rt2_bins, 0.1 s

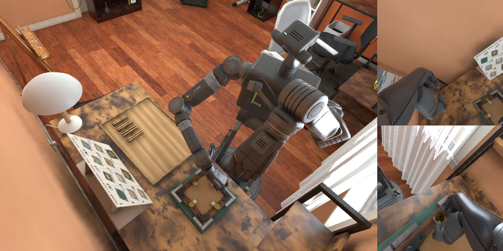R 394 -20 53, 1 0 -100, -15 99 0, 15, tips 17 26 106, 17 68 108, 7 44 74, -10 40 66, -21 39 60. L 581 34 621, 0 0 -100, -97 25 0, 6, tips 17 -32 106, 18 -62 108, 6 -43 74, -10 -41 66, -22 -39 59. Base. Camera 893 35 1145, -53 -27 -81, -56 82 8

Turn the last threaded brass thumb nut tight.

0 128 129 128 129 128 150 232 128 128 128 128 127 128 128 128 128 128 128 128 128 128 128 128 128 128 128 128 128 240 128 128 128 128 128 128 128 128 128 128 128 128 128 128 128 128 128 128
